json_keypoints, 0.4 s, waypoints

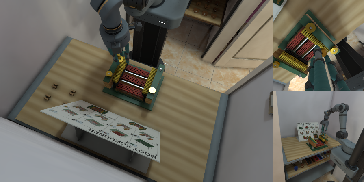R 483 17 193, -9 10 -99, -4 -99 -9, 34. Base. Camera 887 208 838, -40 -11 -91, -37 93 5
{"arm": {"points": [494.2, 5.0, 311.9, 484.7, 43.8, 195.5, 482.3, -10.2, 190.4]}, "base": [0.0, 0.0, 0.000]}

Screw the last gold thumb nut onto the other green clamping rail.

{"arm": {"points": [483.9, 70.7, 336.1, 456.4, 114.7, 225.1, 474.4, 69.0, 213.9]}}
